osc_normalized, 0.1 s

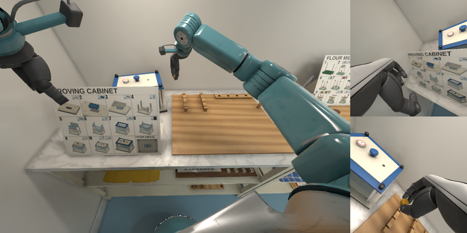R 660 -235 237, 0 0 -100, 99 -17 0, 13, tips 15 33 124, 24 61 125, 7 60 125. L 459 139 344, 0 0 -100, -82 -58 0, 30, tips 16 -16 107, 16 -78 107, 6 -44 74. Base. Head -22 46. Camera 159 -31 506, 65 -26 -72, -37 -93 0

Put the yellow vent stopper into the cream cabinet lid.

[-0.002, -0.002, 0.001, 0.000, 0.000, 0.000, 1.00, 0.000, 0.000, 0.000, 0.000, 0.000, 0.000, 0.000, 0.000, 0.000, 0.000, 0.000, 0.000, 0.000, 0.000, 0.000, 0.38, 0.000, 0.000, 0.000, 0.000, 0.000, 0.000, 0.000, 0.000, 0.000, 0.129, 0.006, 0.071, 0.000, 0.000]
